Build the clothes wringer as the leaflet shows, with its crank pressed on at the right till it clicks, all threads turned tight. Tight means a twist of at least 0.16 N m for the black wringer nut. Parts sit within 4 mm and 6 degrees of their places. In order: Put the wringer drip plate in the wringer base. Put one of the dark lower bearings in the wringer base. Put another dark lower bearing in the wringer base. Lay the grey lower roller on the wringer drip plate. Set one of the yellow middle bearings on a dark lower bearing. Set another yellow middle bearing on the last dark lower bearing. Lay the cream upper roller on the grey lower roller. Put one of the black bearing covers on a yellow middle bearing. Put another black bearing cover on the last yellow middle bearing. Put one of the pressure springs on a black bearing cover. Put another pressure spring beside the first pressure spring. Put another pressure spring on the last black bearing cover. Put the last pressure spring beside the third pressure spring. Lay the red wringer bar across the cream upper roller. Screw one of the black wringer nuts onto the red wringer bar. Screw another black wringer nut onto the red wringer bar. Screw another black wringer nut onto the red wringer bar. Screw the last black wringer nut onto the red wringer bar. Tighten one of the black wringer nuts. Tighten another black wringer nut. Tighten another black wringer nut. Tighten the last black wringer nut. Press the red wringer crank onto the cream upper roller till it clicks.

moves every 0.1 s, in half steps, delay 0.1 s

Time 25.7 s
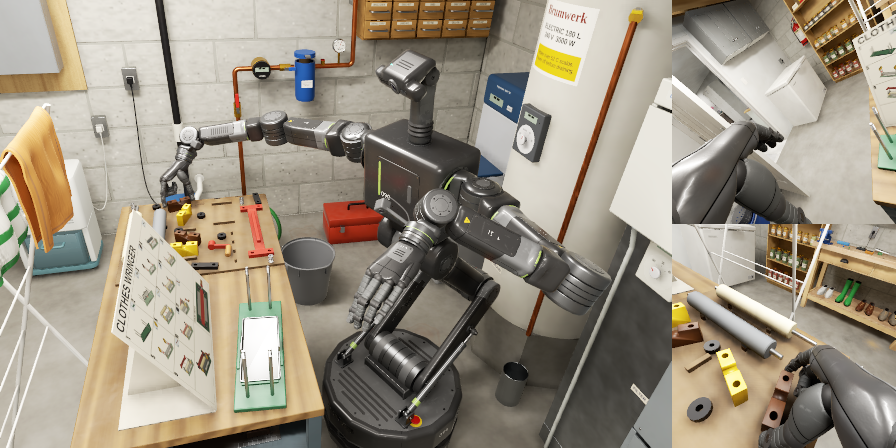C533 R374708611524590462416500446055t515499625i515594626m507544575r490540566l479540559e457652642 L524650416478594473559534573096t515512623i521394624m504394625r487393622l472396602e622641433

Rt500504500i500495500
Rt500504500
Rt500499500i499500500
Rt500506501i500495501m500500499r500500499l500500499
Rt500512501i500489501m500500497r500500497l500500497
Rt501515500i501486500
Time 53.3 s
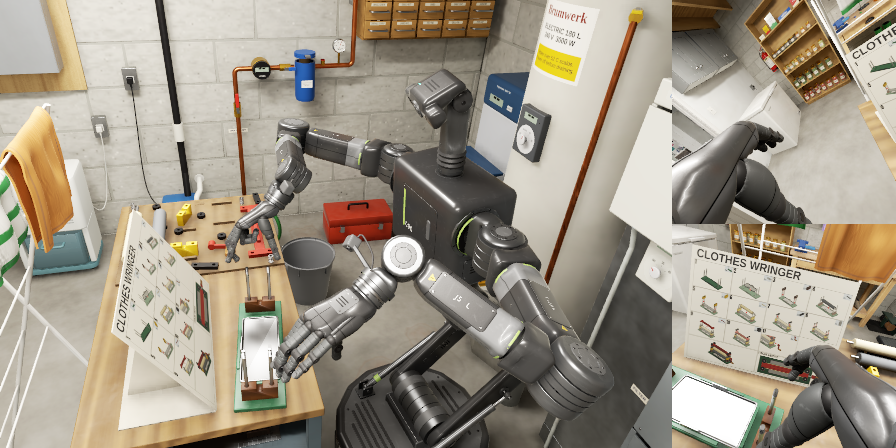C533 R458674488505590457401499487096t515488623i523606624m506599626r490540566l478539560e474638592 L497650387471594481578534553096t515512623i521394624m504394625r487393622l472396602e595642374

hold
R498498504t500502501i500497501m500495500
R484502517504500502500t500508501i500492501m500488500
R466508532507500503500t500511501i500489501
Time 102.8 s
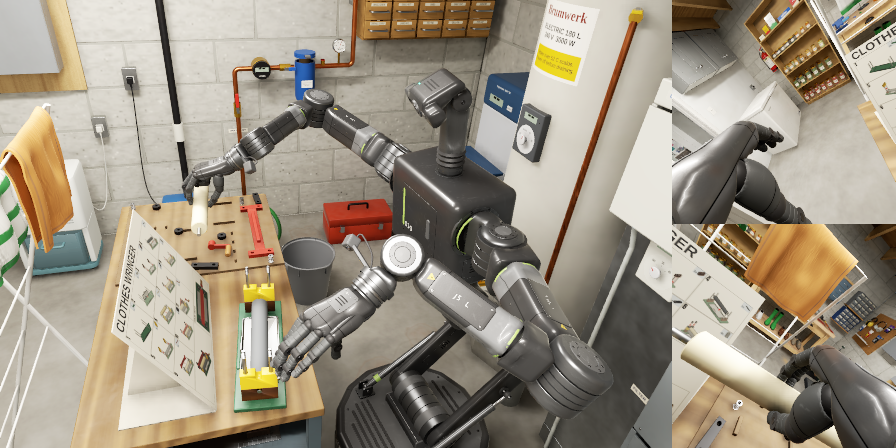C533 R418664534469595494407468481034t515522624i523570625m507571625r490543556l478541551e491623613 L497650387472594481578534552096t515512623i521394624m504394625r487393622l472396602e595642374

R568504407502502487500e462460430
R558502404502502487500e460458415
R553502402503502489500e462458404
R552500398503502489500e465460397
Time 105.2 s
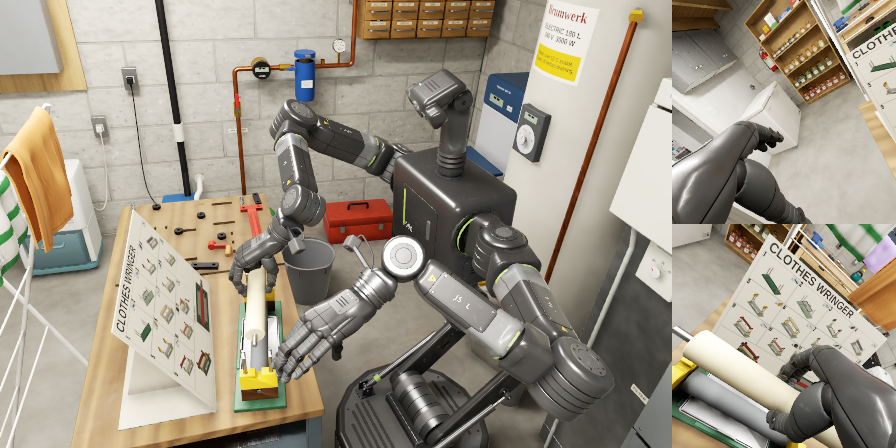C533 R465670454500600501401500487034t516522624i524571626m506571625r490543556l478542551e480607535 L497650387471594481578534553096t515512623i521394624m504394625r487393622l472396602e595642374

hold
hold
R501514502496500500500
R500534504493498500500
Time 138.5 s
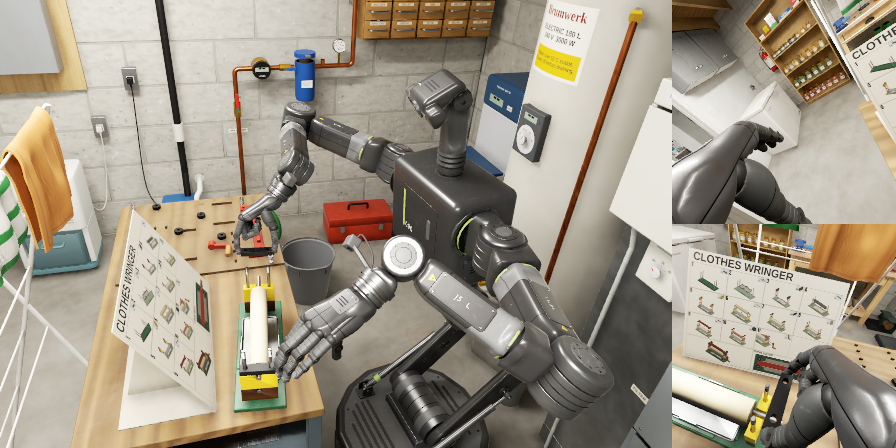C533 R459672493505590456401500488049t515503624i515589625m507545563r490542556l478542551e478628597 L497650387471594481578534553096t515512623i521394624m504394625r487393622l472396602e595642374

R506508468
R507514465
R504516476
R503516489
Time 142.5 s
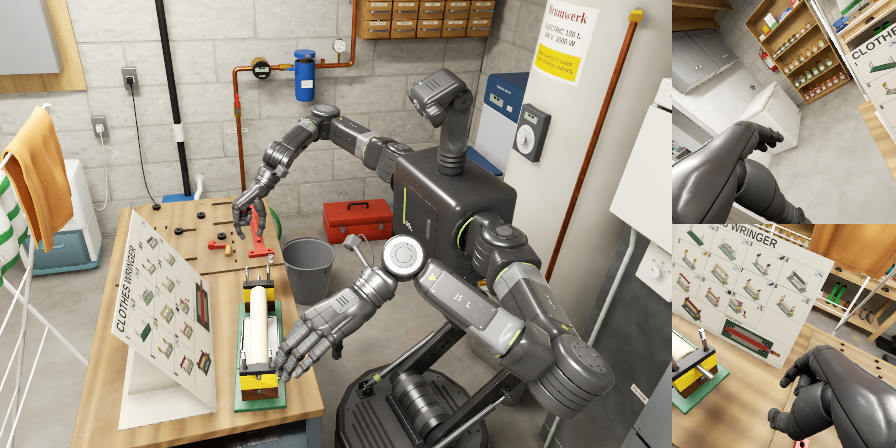C533 R449683531511595471407500463018t515524624i515569626m507544575r490540566l479539559e501639625 L497650387471594481578534552096t515512623i521394624m504394625r487393622l472396602e595642374

R474516603510480505500t500502500i500499500m499500500r500500501l501500500
R475516604510480505500t500504499i500496499m500500499r499500500
R473516605510482505500t500499500i500502500m500500501r500500501l500500501
R473516605510482505500i500502500
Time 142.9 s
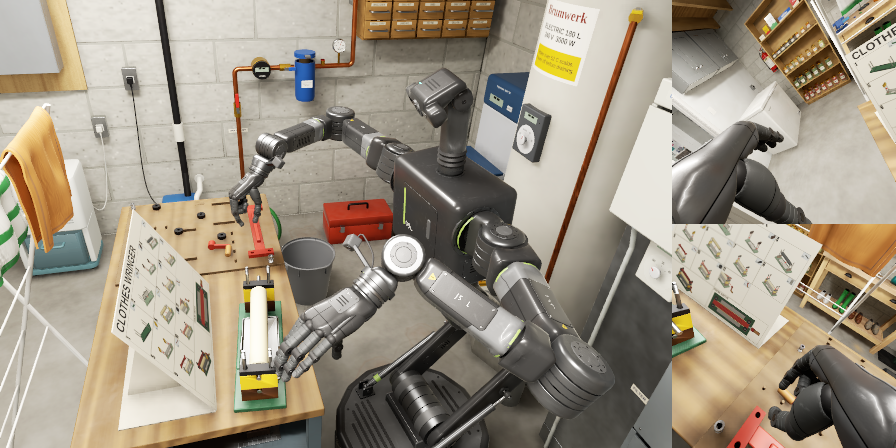C533 R444686550511597478412500453013t515527624i515565625m506544574r490540566l479539559e510642631 L497650387471594481578535552096t515512623i521394624m504394625r487393622l472396602e595642374

R475516604510482505500
R475514604509480506500
R473516605509480506500e522510510
R473516605509482506500e515510505
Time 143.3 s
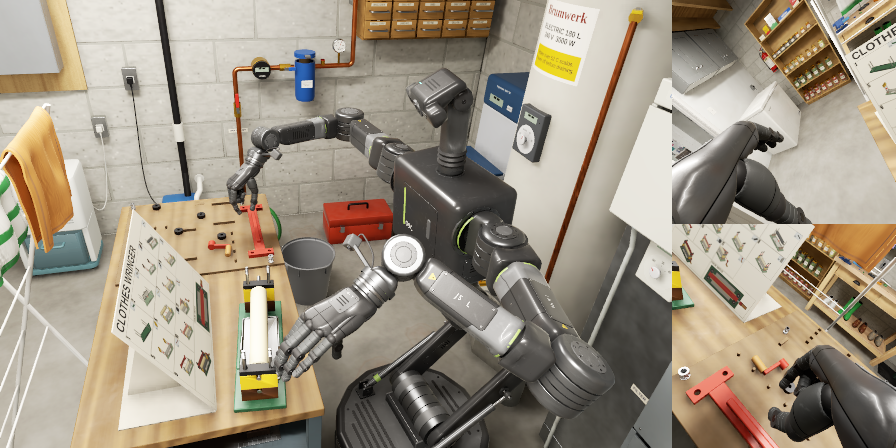C533 R438690572510598485419500442015t515526624i516568625m507544575r490540566l479539560e517644635 L497650387471594481578535552096t515512623i521394624m504394625r487393622l472396602e595642374

R475516604509482506500e509506504
R475514604510482508500e503502501
R474516603510482508500e495500499
R475516604510482508500
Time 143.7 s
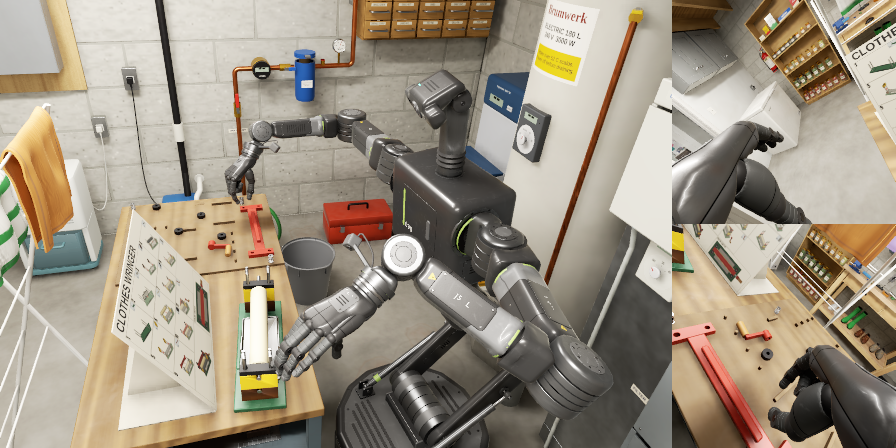C533 R432693594507599492427499432015t515526624i516568625m507544575r490540566l479539560e520645636 L497650387471594481578535552096t515512623i521394624m504394625r487393622l472396602e595642374

R474516600509482506500
R477516596509482506500
R481514584507484507500
R486508565506488506500
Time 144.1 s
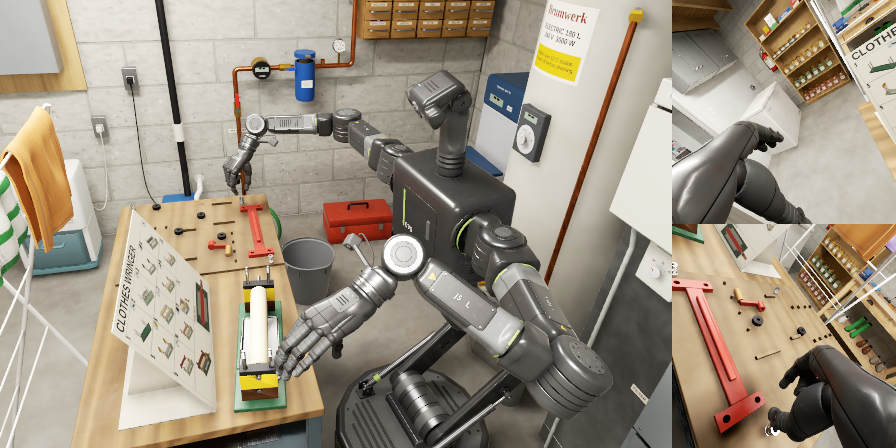C533 R427697617502600498437500423015t515526624i516568625m507544575r490540566l479539560e515644634 L497650387471594481578535552096t515512623i521394624m504394625r487393622l472396602e595642374

R490504541505492504500
R496500516
hold
hold
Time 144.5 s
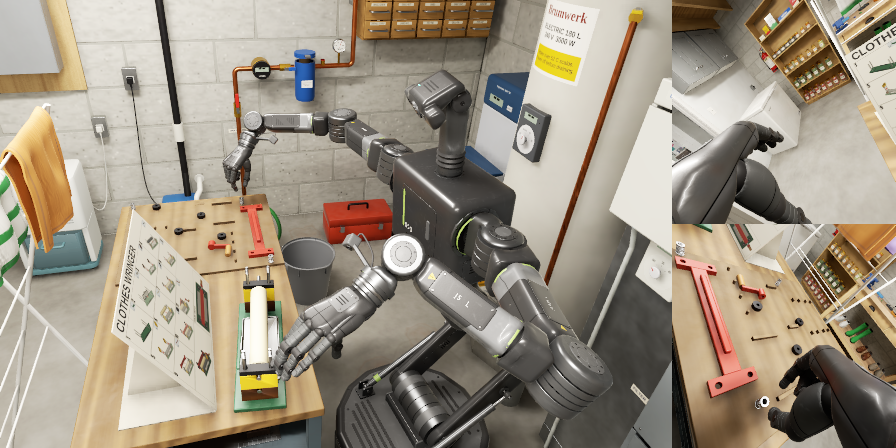C533 R425698623500600500440500420015t515526624i516568625m507544575r490540566l479539560e513644632 L497650387471594481578535552096t515512623i521394624m504394625r487393622l472396602e595642374

hold
hold
R500496496
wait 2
R501498497
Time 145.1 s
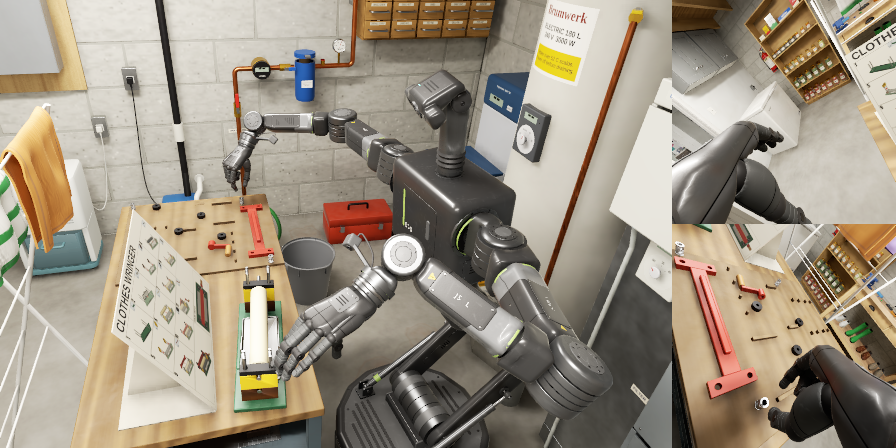C533 R425698622500600500439500420015t515526624i516568625m507544575r490540566l479539560e513644633 L497650387471594481578535552096t515512623i521394624m504394625r487393622l472396602e595642374

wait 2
R502516499
R502534499
R502542499
R502540499t500502500i500498500
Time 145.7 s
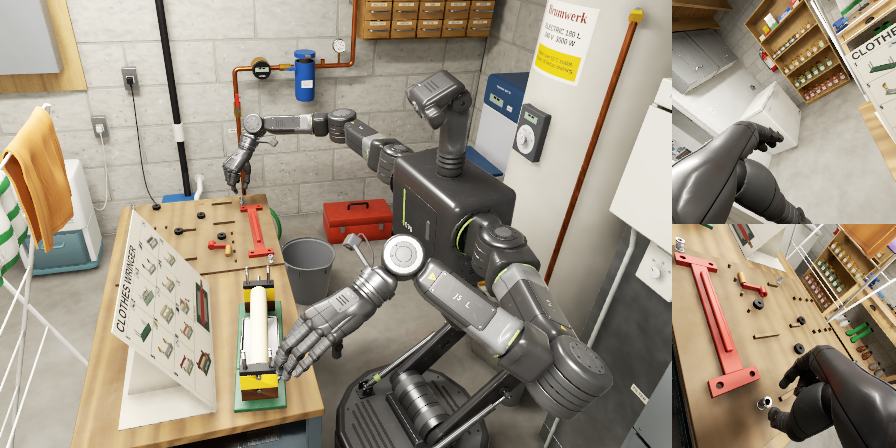C533 R425702622500600500440500420015t515526624i516568625m507544575r490540566l479539560e512644632 L497650387471594481578535552096t515512623i521394624m504394625r487393622l472396602e595642374

R502536499t500504500i500496500
R502528499
R502516499t500503500i500496500
R502506499t500503500i500496500
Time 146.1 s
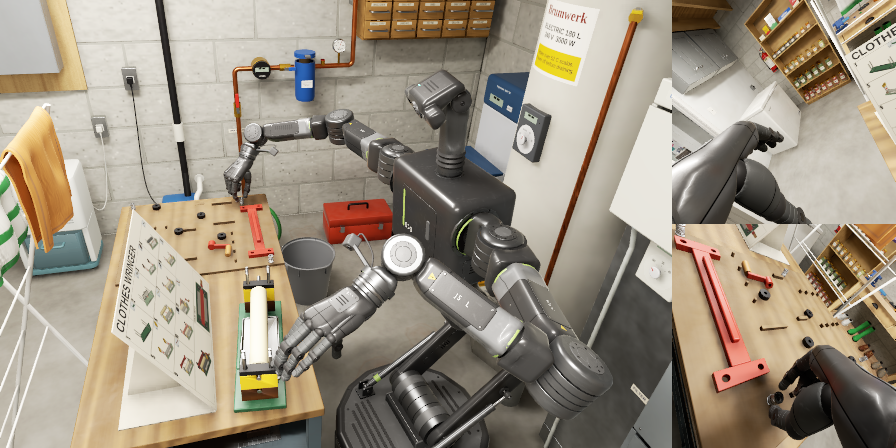C533 R425710623500600500439500420011t515529624i516565625m507544575r490540566l479539560e511645632 L497650387471594481578535552096t515512623i521394624m504394625r487393622l472396602e595642374

Ri500496500
Rt499503500i500495500
Rt499503500i500495500
Ri501495500
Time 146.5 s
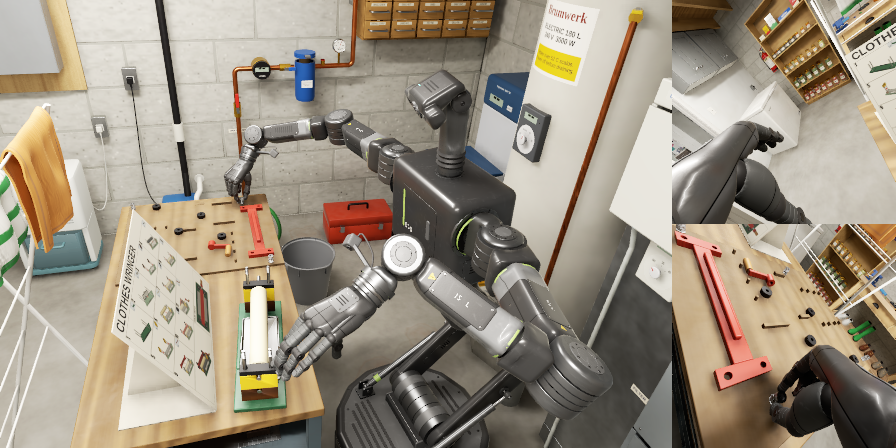C533 R425711623500600500439500420005t515532624i516560626m507544575r490540566l479539560e511645632 L497650387471594481578535552096t515512623i521394624m504394625r487393622l472396602e595642374

Rt501501500i501497499r500500499
R501498497t502506498i501494497m500500497r500500498l500500498
Rt502508498i501493497r500500497l501500497
Rt501510498i501493498m500500497r500500497
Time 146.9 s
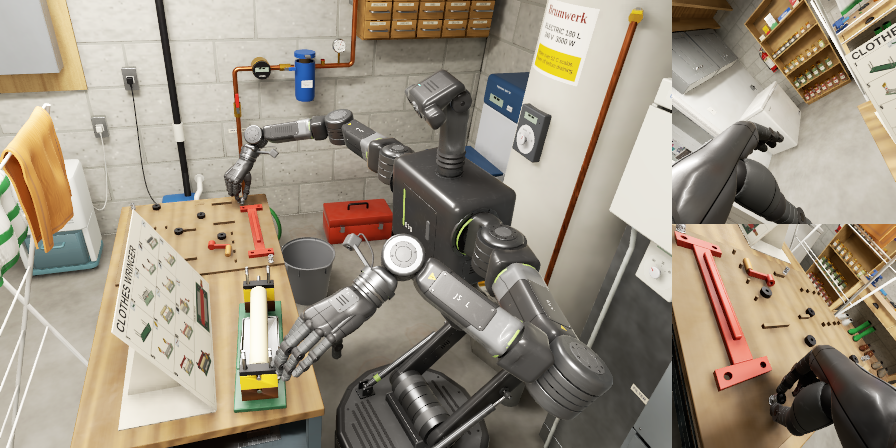C533 R425711622500600500439500420004t515532624i516558625m507544574r490540566l478539559e511645632 L497650387471594481578535552096t515512623i521394624m504394625r487393622l472396602e595642374

Rt501509498m500500497r500500497l501501497
R502484499t501508498i501492498m500500497r500500497
R502464499m500500497r500500497l500500498
R501452495m500500497r500500497l500500498
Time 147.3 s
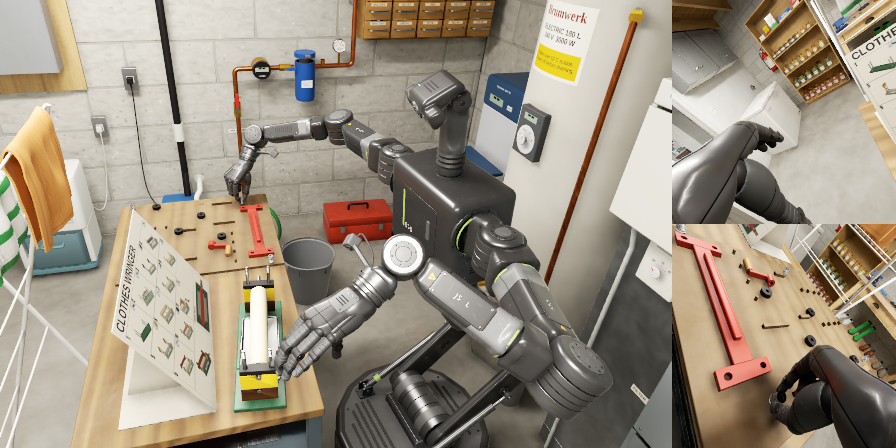C533 R425710622500600500440500420003t515533624i516558626m507544570r490540562l479540556e511645632 L497650387471594481578535552096t515512623i521394624m504394625r487393622l472396602e595642374

R503454486
R510462466m500500497r500501497l500501498
R515470440
R519474416m500500497l500501498
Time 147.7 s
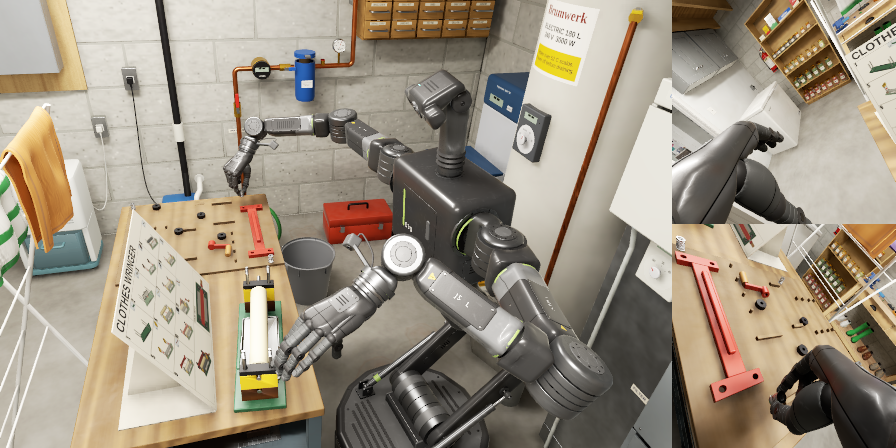C533 R426701619500600500439500420003t515533624i516558626m507544567r491540559l479540553e514644633 L497650387471594481578535552096t515512623i521394624m504394625r487393622l472396602e595642374

R525474398m500500497r499501499
R525472391
R527470387
R526470386m500501499r500501499l500501499
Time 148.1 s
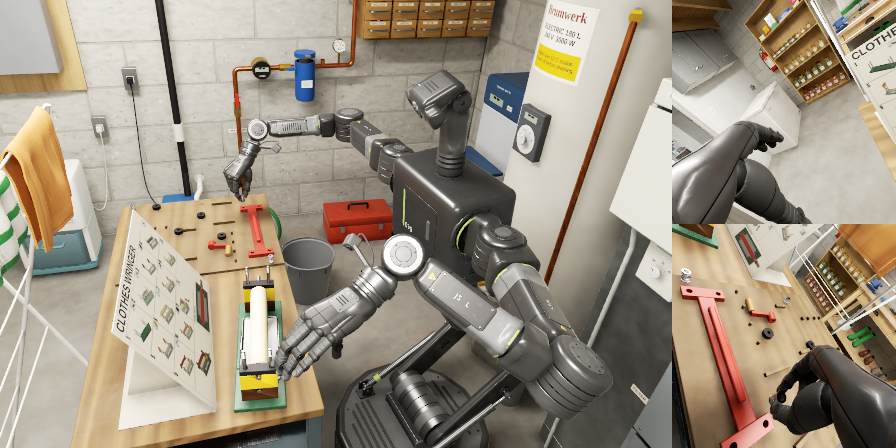C533 R431696597500600501439500420003t515533624i516558626m507545563r490541557l478541552e518644635 L497650387471594481578535552096t515512623i521394624m504394625r487393622l472396602e595642374

R526472386
R527472387
R527472387
R526472388
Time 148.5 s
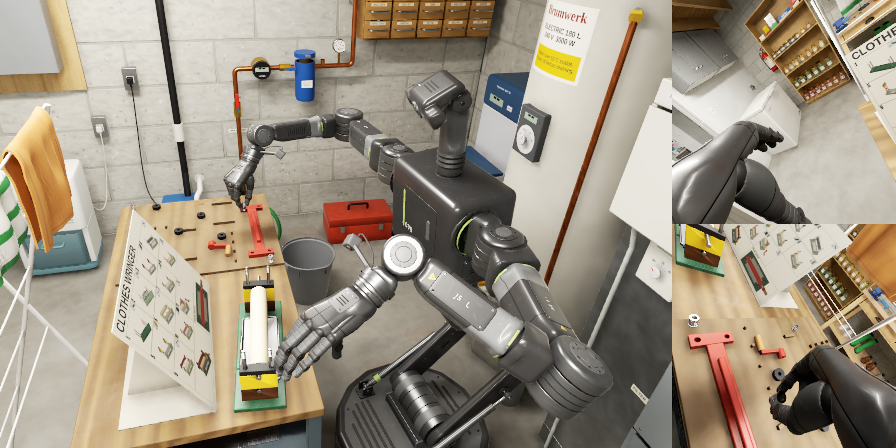C533 R437690574500600501440500420004t515533624i516558626m507545562r490542556l478542551e515644634 L497650387471594481578535552096t515512623i521394624m504394625r487393622l472396602e595642374

R527472387
R527472390
R526472388e445484468 Le499500498
R526472388
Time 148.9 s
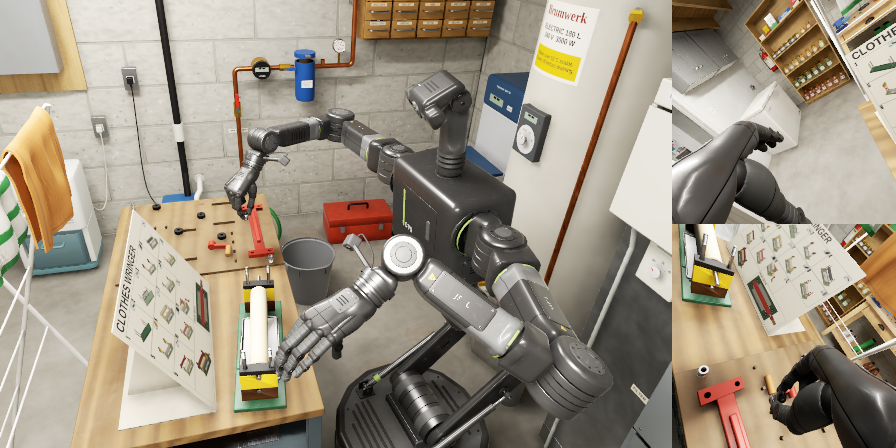C533 R441685554500600501440500420004t515533624i516558626m507546562r490542556l478542551e508643630 L497650387471594481578535552096t515512623i521394624m504394625r487393622l472396602e595642374

R527470390
R528474389
R527472387
R527472390e435472432
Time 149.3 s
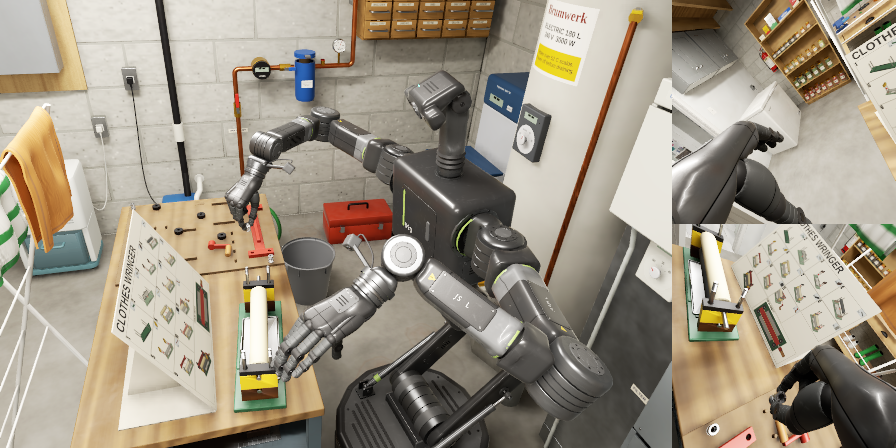C533 R448679528500600501440500420004t515533624i516558626m507546562r490542556l478542551e491638617 L497650387471594481578535552096t515512623i521394624m504394625r487393622l472396602e595642374

R527472390e438464421
R527472390
R527472390
R528478389
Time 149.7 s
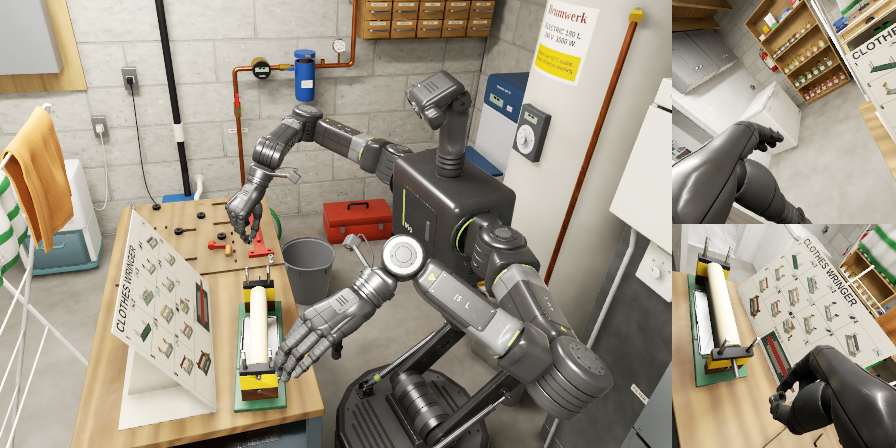C533 R452674508500600501439500420004t515533624i516558626m507546562r490542556l478542551e482632604 L497650387471594481578535552096t515512623i521394624m504394625r487393622l472396602e595642374

R527480387
R527484390e465474393
R528486389e473474390
R528490389498500501500e481478388
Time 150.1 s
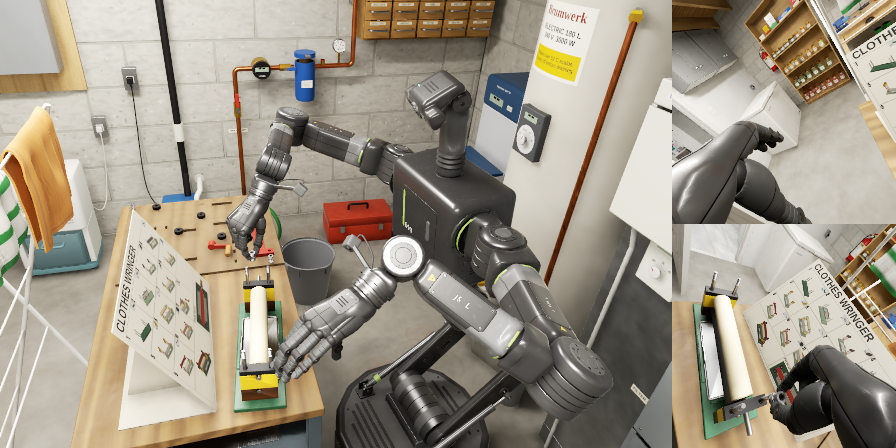C533 R458671484500600501439501420004t515533624i516558626m507546562r490542556l478542551e472627583 L497650387472594481578534553096t515512623i521394624m504394625r487393622l472396602e595642374

R528496389e488484388
R528498389e496488385
R528498389e503492386
R528498389e511496383
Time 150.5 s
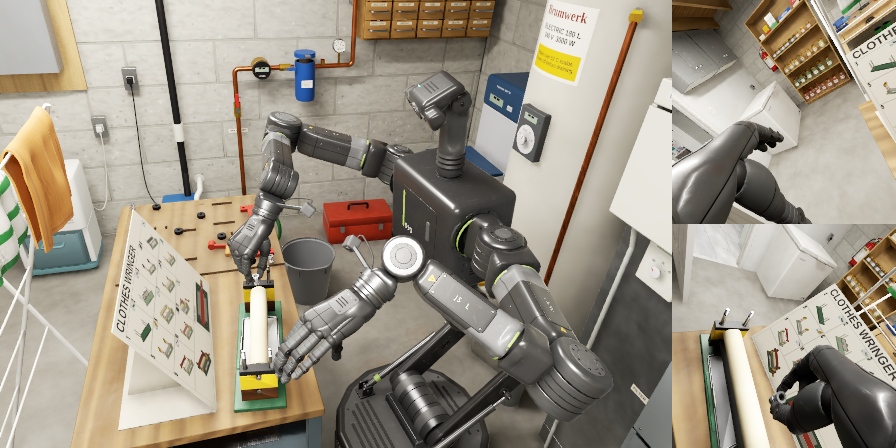C533 R463670461500600501439501420004t515533624i516558626m507546562r490542556l478542551e470623559 L497650387471594481578534553096t515512623i521394624m504394625r487393622l472396602e595642374

R528498392e518500391
R526498393e525504391
R527500395e534502390
R524500408
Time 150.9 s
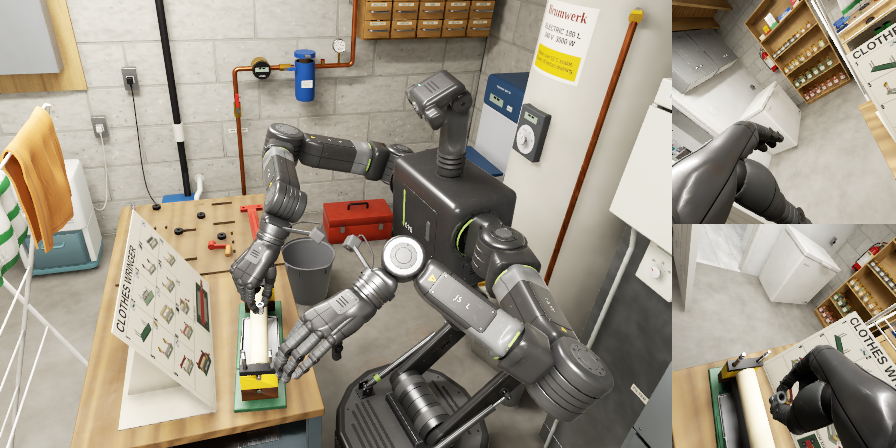C533 R469670434500600501439501420004t515533624i516558626m507546562r490542556l478542551e475623530 L497650387471594481578534553096t515512623i521394624m504394625r487393622l472396602e595642374

R518498430
R510498459
R504496484
hold
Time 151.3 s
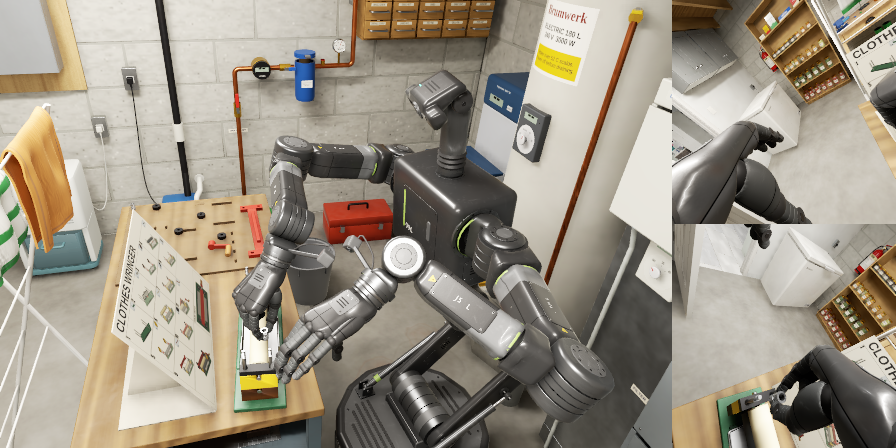C533 R473670421500600501439501420004t515533624i516558626m507546562r490542556l478542551e479624521 L497650387471594481578534553096t515512623i521394624m504394625r487393622l472396602e595642374

hold
hold
hold
hold
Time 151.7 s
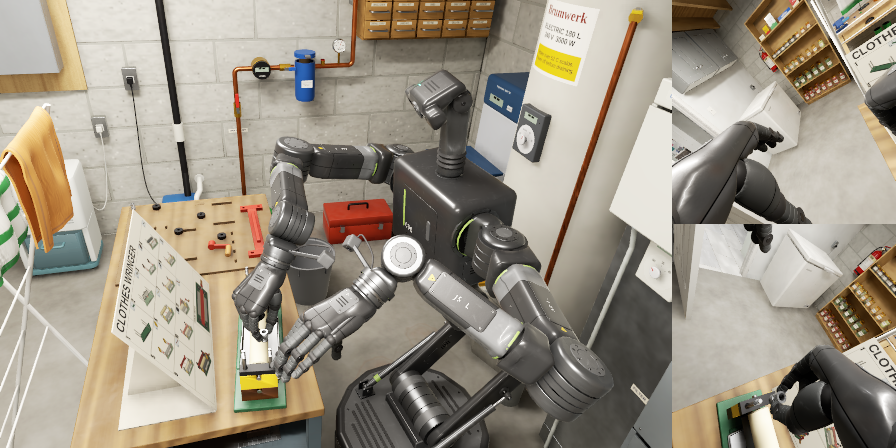C533 R473670421500600500440500420004t515533624i516558626m507546562r490542556l478542551e480624520 L497650387471594481578534552096t515512623i521394624m504394625r487393622l472396602e595642374

R501498506
hold
hold
R500498504
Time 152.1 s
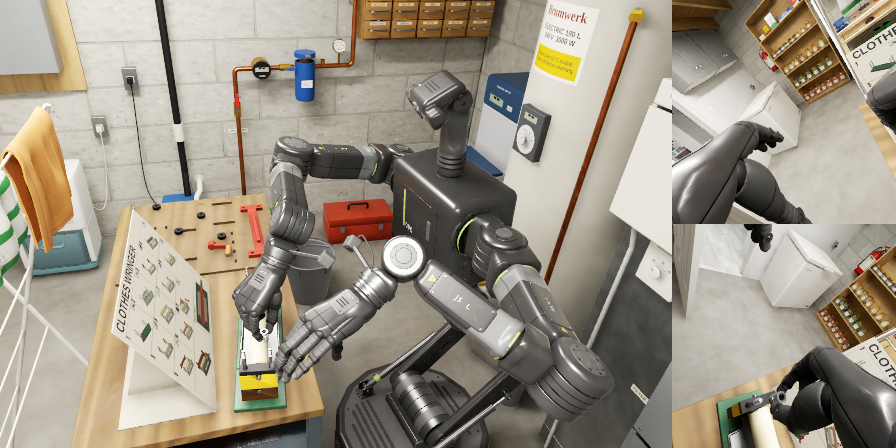C533 R473670421500600500440500420004t515533624i516558626m507546562r490542556l478542551e479624521 L497650387471594481578534553096t515512623i521394624m504394625r487393622l472396602e595642374

hold
hold
R511504495
R518512491
R516516492
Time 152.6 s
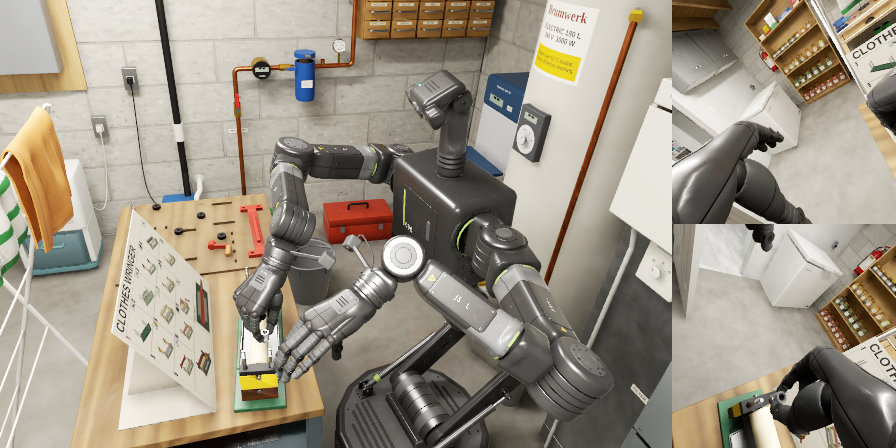C533 R474671421500600500440500420004t515533624i516558626m507546562r490542556l478542551e480624520 L497650387471594481578534553096t515512623i521394624m504394625r487393622l472396602e595642374

R509516499
R504514502
R502512503
R501510502
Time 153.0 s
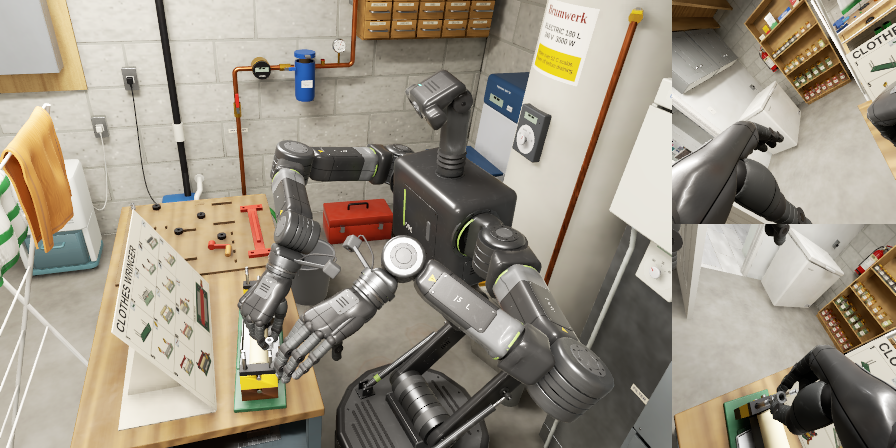C533 R475675420500600500439500420004t515533624i516558626m507546562r490542556l478542551e480626519 L497650387471594481578534553096t515512623i521394624m504394625r487393622l472396602e595642374

R501508502
R502504503
R502500503
hold
